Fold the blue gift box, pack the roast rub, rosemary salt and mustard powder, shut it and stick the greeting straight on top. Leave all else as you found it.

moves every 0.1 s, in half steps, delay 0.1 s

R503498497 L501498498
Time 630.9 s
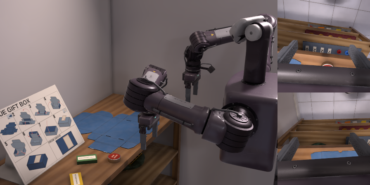C520 R563661670500600500461500408110e637575664 L512683603500600500461500408110e505604531

R503496497 L501496498
R501490498e494490500 L503490497e500492503
R501480498e493480502 L501482496e499484502
R501474496e493472502 L501474496e500476503
R501466496e494466500 L503466497e500468503
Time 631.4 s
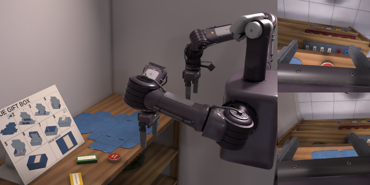C520 R563658670500600500461500408110e637573664 L512681603500600500461500408110e505602531

R503458497e494460500 L501458498e502462504
R503450497e496456499 L501452498e502456504
R501448498e496454499 L501448498e502456501
R501450498e496456499 L503452497e502456501
R500456497e494458500 L501458496e500460503
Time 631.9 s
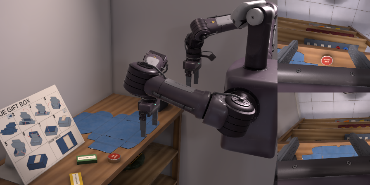C520 R563645670500600500461500408110e637562664 L512668603500600500461500408110e505591531

R500460497e494458500 L501460496e500462503
R501458498e494458500 L501458498e500462503
R503460497e496460502 L501460498e500462503
R503458497e496460502 L503460497e500462503
R503460497e493460502 L501460496e500462503
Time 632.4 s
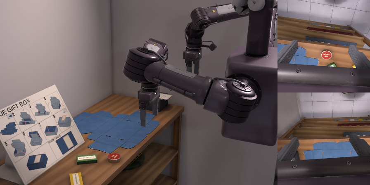C520 R563634670500600500461500408110e637551663 L512657603500600500461500408110e505579531

R501458496e494458500 L500458497e500460503
R501458496e494458500 L500460497e500460503
R500460497e493458502 L503460497e500462503
R501458498e493458502 L503458497e500460503
R503454497e494458500 L503456497e500458503
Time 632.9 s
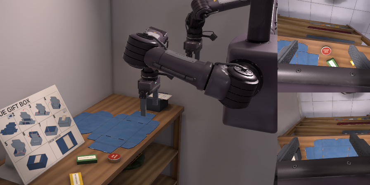C520 R562623670500600500461500408110e637539663 L512646603500600500461500408110e505568531

R503456497e494458500 L503458497e500460503
R503458497e494458500 L501458496e500460503
R501460496e493458502 L500460497e500462503
R501458496e493458502 L501460498e502460504
R503458497e494458500 L503458497e502460504
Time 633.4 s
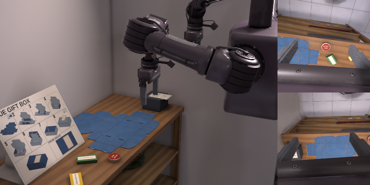C520 R563612670500600500461500408110e637528663 L512634603500600500461500408110e505557531

R503458497e494458500 L503458497e500460503
R503458497e493458502 L501458496e500460503
R501456496e493458502 L501458496e500460503
R501458496e493458502 L500458497e500462503
R503458497e494456500 L501458498e502460504
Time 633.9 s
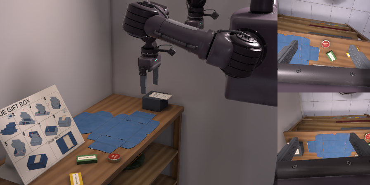C520 R563600670500600500461500408110e637517664 L512623603500600500461500408110e505545531

R501456498e494456500 L503456497e502458504
R503458497e493458502 L503458497e500460503
R503466497e492460503 L503466497e500464503
R501474496e490466505 L501476496e499470504
R501482496e492480503 L501484496e500482503
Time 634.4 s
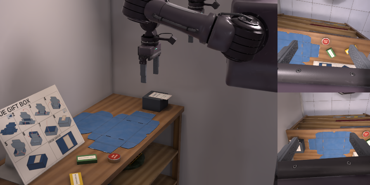C520 R563590670500600500461500408110e637505664 L512613603500600500461500408110e505534531

Re493492502
hold
hold
L503496497
hold
hold
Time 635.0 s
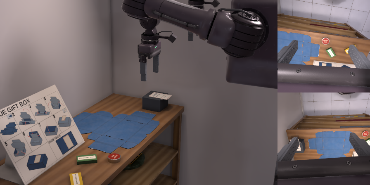C520 R563589670500600500461500408110e637503664 L512612603500600500461500408110e505532531

L501498498
L502498504503502500500
L503500515508506499500e494520500
L504502527513510498500e492534501
L503506534515512497500e492540501
L500504540521512497500e492546501
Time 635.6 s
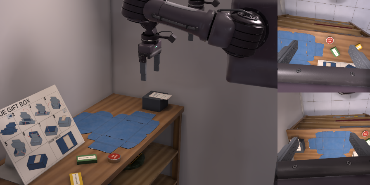C520 R563589670500600500461500408110e637503664 L513612607501600505457505410110e504535531

L497504547524512497500e490560497
L490504549527512499500e493566496
L481506547528510501500e494574492
L471508543527506502500e499584492
L457514535526502504500e503586490
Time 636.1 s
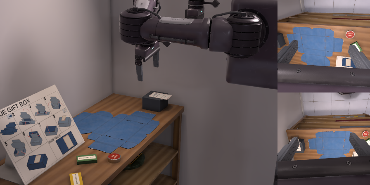C520 R563589670500600500461500408110e637503664 L511614620505596527447525419110e501552529

L445524521523498504500e509590484
L434534507519494506500e515594479
L427546487515490507500e521592476
L421564467509486508500e526588472
L420578445502484507500e533586470
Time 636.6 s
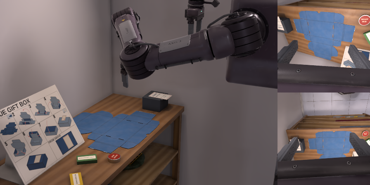C520 R562589670500600500461500408110e637503664 L494622626500590545448538424110e504577524

L426592426493482505500e537580471
L436604409486482504500e542574470
L449610393483484501500e543568468
L464612385480486499500e546562468
L479610380477488496500e544552469
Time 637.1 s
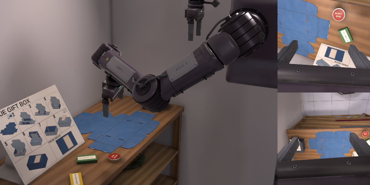C520 R563589670500600500461500408110e637503664 L475649605491593537459530414110e515599514

L492602380475490495500e542542473
L502590386475492495500e538536474
L510576398480494493500e534530479
L514562412482494493500e528522482
L516546432485496495500e520514486
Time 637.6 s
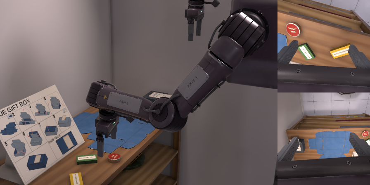C520 R563589670500600500461500408110e637503664 L472676574494599515468512406110e526611506

L512530452490498497500e512508492
L506514474e504504498
hold
hold
L501498498
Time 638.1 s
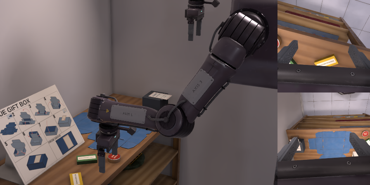C520 R563589670500600500461500408110e637503664 L474683563496600507470506405110e530613503

hold
hold
R500500497502498501500
R496506499500496503500
R492512501498492506500
R486518504498486509500e500524521
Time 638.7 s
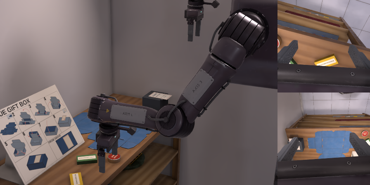C520 R562590670499600500463499407110e637503665 L474683563496600507470506405110e530613503

R480524504500482513500e502532525
R475530505500480516500e502538528
R471534504500478518500e504544529
R465540504500474521500e504552532
R461544503501472524500e504562532
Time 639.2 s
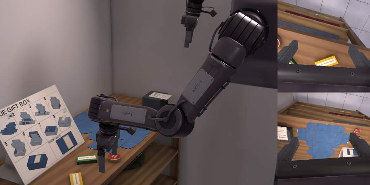C520 R554598672485599497482494402110e639513671 L474683563496600507470506405110e530613503

R457546501502474525500e505570531
R454550498505474528500e507578529
R453552494507474529500e506584526
R452554491509476529500e503588521
R452554488512480529500e503596515
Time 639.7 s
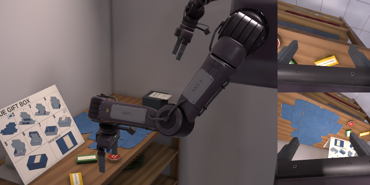C520 R541612673462592494509497400110e641533679 L474683563496600507470506405110e530613503

R452552485512482529500e503604508 Le497500503
R455552482514486527500e504606501 Le499500502
R460554482516490524500e502608491
R466552479519492521500e501608483
R470552474517496517500e501610474
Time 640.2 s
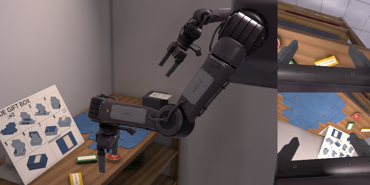C520 R528628669441581499522514403110e642561681 L474683563496600507470506405110e530613503

R472550474515500513500e497608466
R477550475513506509500e495604459
R481548476510512506500e494596455
R488548477506516502500e493588449
R494548479501520498500e490578447
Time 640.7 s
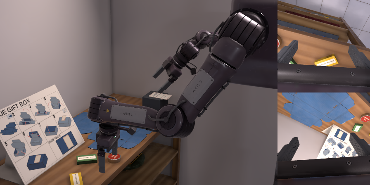C520 R520642663435575511515528405110e642588671 L474684563496600507470506405110e530613503

R500552479497522495500e489570446
R504550477495524493500e486564446
R507548477494524492500e486556446
R508542475492524491500e486548449
R511538475492522491500e486540454
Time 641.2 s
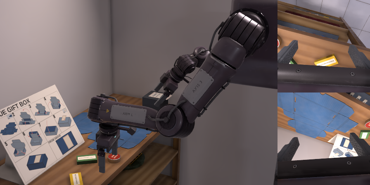C520 R520656658443579521496523403110e640607656 L474683563496600507470506405110e530613503

R511534475492518491500e487532460
R509528477494514492500e487526466
R510522479495512493500e489520472
R510516485495508496500e491514479
R506508490497504497500e493510486
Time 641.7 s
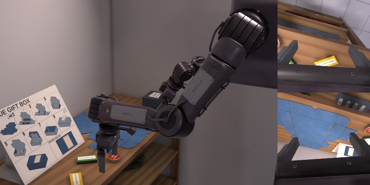C520 R522665652453585524483518403110e638615646 L474684563496600507470506405110e530613503

hold
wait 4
R503498497
hold
R504498498
hold
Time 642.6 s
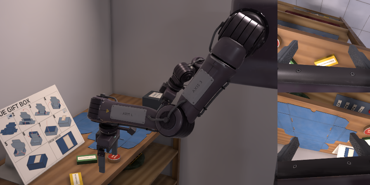C520 R523665651454585523482517403110e637616645 L474683563496600507470506405110e530613503

R501498498
B501499500
B506495497
B513489493
B522482489
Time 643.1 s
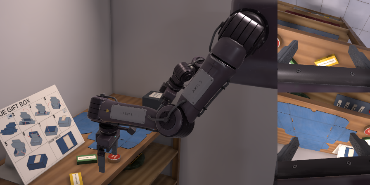C520 R523665651454585524482517403110e637616646 L474683564496600508470506405110e530613504

B530475486
B536469483
B541464481
B544461479
B546459477
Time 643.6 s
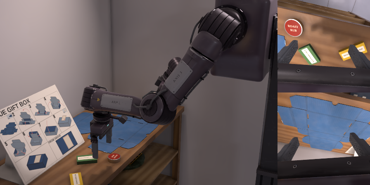C520 R518665677455586526476517404110e632616664 L465684592497600508465506407110e517613529

B547459477
B546460477
B544462478
B541465480
B536469483
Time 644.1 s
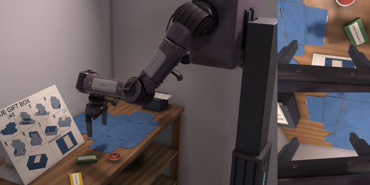C520 R516665716458586530468517407110e629616692 L455684636497600508457506410110e502613568

L503498495500500500500 B530474486
B523480489
B515488492
B506495496
hold
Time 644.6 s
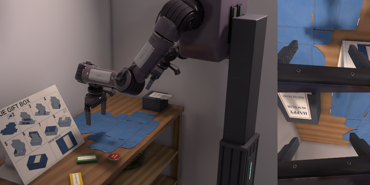C520 R516665739459586532464517408110e627615709 L451684662498600507452505412110e494614591

hold
hold
hold
hold
hold
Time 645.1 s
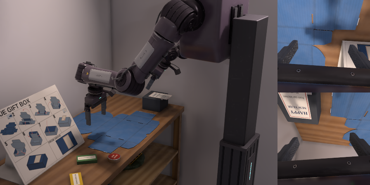C520 R516665738459585532463517409110e627616709 L451683661498600508452506413110e494613592

hold
L503496495
hold
L501498498 E501500
E514506
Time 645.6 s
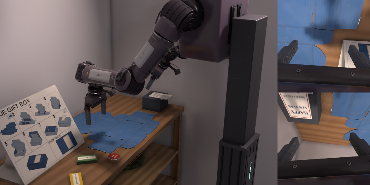C520 R516665738459585532463517409110e627616710 L451683661498600508452506412110e494613592

E541516
E571529
E590536
E589535
E566526
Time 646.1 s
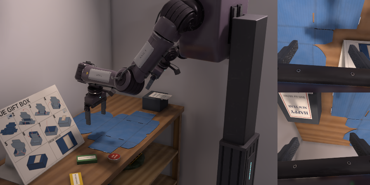C520 R516665738459585532463517408110e627616710 L451683662498600508452506413110e494613592

hold
hold
hold
hold
hold
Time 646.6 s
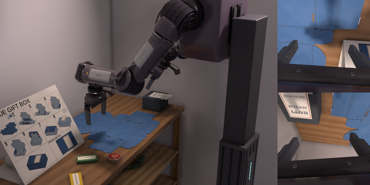C520 R516665738459585532463517408110e627616710 L451683662498600508452506413110e494613592

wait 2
Re494508487
Re493516468
Re492520455
Re491520453
Re491516465
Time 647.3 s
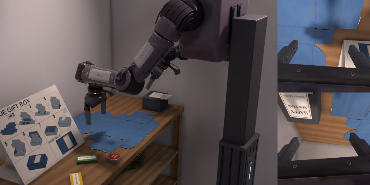C520 R516665738459586532464517408110e627618703 L451683662498600508452506412110e494613592

hold
hold
hold
R495506496498500497497 L502502499500500500496
R486514493494502494491 L502506499500500500493
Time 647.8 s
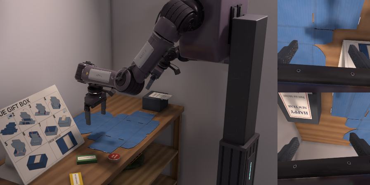C520 R516665738459585532463517408110e626620699 L451683662498600508452506412110e494613592

R473526489490504492500 L499510498
R462536487488504489484 L497510499499498498484
R456542484486504486500 L497514499
R452544482483504485492 L497520499501500497488
R452546482483504485500 L499522498501500497500
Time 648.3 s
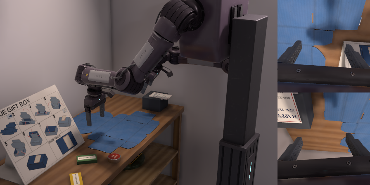C520 R508673736468592524462511408093e611625696 L450686662499600507453506412094e494613593

R453546481483504485492 L499522498501498497491
R453544481483504485500 L500522500
R452542482483504485492 L498520501499498498491
R452542482483506485500 L498520501499498498500
R453544483483506485494 L498520501499498498496
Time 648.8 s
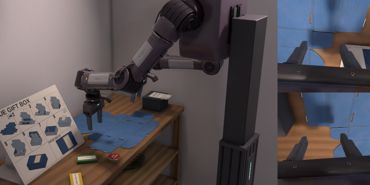C520 R494687731483598509459501409069e587624695 L449693662501600507454507412067e493612595

R457542483484504487500 L500516500
R460536483487504487497 L500510500500500500497
R472526487489502491500 L501508497502500499500
R484514491494502494500 L502506499
R497506495496502498500 L502502499500500500500
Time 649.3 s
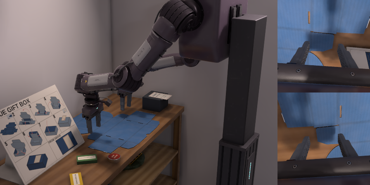C520 R481697727496600495455494411060e565615699 L448698662503600507455507411060e492612596

hold
hold
hold
hold
hold
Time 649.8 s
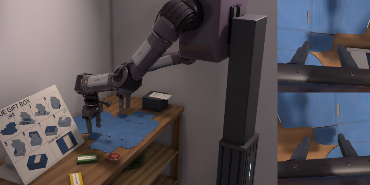C520 R481698727497600494455493411060e562613700 L448698662503600507455507411060e492612597

L503496501
R506498501 L504496499
L504496499
hold
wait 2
B503500501
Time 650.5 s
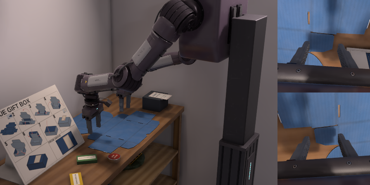C520 R481698727497600494455493411060e562614700 L448698662503600507455507411060e492612597

B510499503
B517498505
B518498506
B511499504
hold
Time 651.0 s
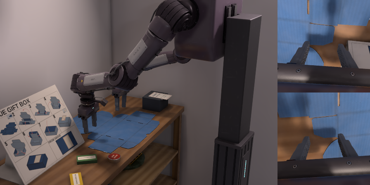C520 R474699730497600493456493411060e556613703 L442699665503600506456507410060e488611600

hold
hold
L505496497500500500500
hold
hold
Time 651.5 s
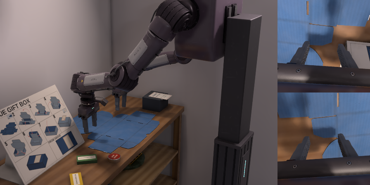C520 R475698729497600494456493410060e557614703 L443698664503600507456507410060e488612599

hold
hold
hold
R511498495 L509498496
R514502496 L514504496
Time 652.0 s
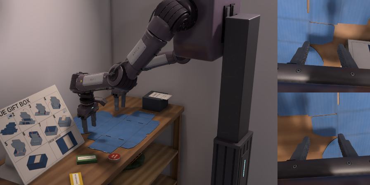C520 R474698729497600494456493411060e556614704 L443698664503600507456507410060e487612600

R517506494 L516508495
R519506493 L517508494
R521506491 L517506494
R517504494 L515504493500502500500
L509502496
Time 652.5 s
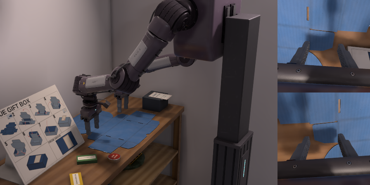C520 R478700728497600494456493410060e560617702 L446700663503600506456507410060e489613597

hold
hold
hold
R502518499 L502516499
R503536501 L500534500
